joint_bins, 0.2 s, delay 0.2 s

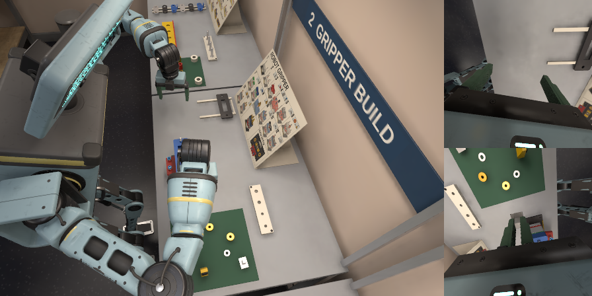R joints 114 44 -82 121 -83 97 -10, 403 -172 182, -1 0 -100, -100 5 1, 11. L joints 124 71 -103 133 -88 86 -43, 358 304 128, 0 0 -100, 97 -25 0, 102. Torso joints 449. Base. Camera 384 -565 971, 13 56 -82, 98 -18 3

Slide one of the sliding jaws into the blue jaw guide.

132 95 126 116 130 124 146 0 128 128 128 128 128 128 128 236 128 128 128 128
